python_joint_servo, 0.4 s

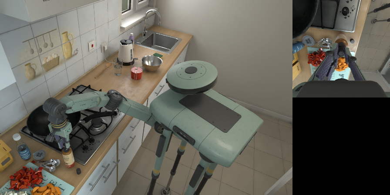R joints -41 117 -78 55 -73 114 -15, 401 558 1103, 0 0 -100, -88 -47 0, 16. Torso joints 604. Base. Camera -252 749 1934, 50 -59 -63, -70 -71 10
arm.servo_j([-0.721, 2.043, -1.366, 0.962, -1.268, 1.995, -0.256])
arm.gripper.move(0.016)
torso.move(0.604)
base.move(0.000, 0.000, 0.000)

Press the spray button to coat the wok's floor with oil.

arm.servo_j([-0.734, 2.065, -1.433, 0.854, -1.217, 1.973, 0.457])
arm.gripper.move(0.008)
